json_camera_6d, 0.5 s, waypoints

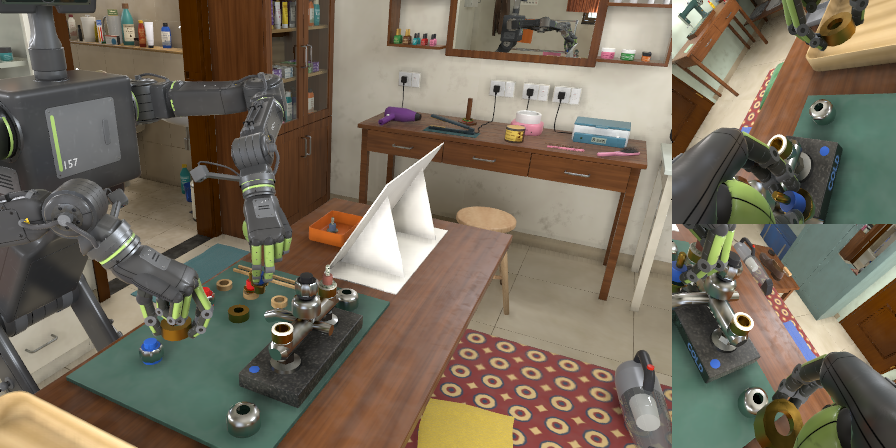R -236 151 797, -2 92 40, 100 -1 6, 36, tips 14 21 124, 24 73 126, 7 72 125, -10 43 56, -22 42 51. L -140 88 989, -4 91 41, -35 -39 85, 13, tips 15 -32 124, 24 -61 125, 6 -60 125, -10 -43 56, -22 -42 51. Base. Camera 652, 3 -92 -40
{"right": {"position": [-0.236, 0.151, 0.797], "rotation": [-0.060, -0.400, 0.915, 0.998, -0.008, 0.062], "gripper": 0.036, "thumb": [0.014, 0.021, 0.124], "index": [0.024, 0.073, 0.126], "middle": [0.007, 0.072, 0.125], "ring": [-0.010, 0.043, 0.056], "little": [-0.022, 0.042, 0.051]}, "left": {"position": [-0.140, 0.088, 0.989], "rotation": [-0.938, 0.107, -0.331, -0.345, -0.393, 0.852], "gripper": 0.013, "thumb": [0.015, -0.032, 0.124], "index": [0.024, -0.061, 0.125], "middle": [0.006, -0.060, 0.125], "ring": [-0.010, -0.043, 0.056], "little": [-0.022, -0.042, 0.051]}, "base": [0.000, 0.000, 0.000]}

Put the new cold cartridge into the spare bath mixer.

{"right": {"position": [-0.236, 0.151, 0.797], "rotation": [-0.060, -0.399, 0.915, 0.998, -0.007, 0.062], "gripper": 0.021, "thumb": [0.017, 0.047, 0.117], "index": [0.023, 0.059, 0.123], "middle": [0.006, 0.060, 0.121], "ring": [-0.011, 0.042, 0.056], "little": [-0.022, 0.042, 0.051]}, "left": {"position": [-0.093, 0.106, 0.900], "rotation": [-0.961, 0.077, -0.265, -0.274, -0.402, 0.874], "gripper": 0.000, "thumb": [0.015, -0.040, 0.122], "index": [0.023, -0.057, 0.124], "middle": [0.006, -0.057, 0.124], "ring": [-0.011, -0.043, 0.056], "little": [-0.021, -0.042, 0.050]}, "base": [0.000, 0.000, 0.000]}
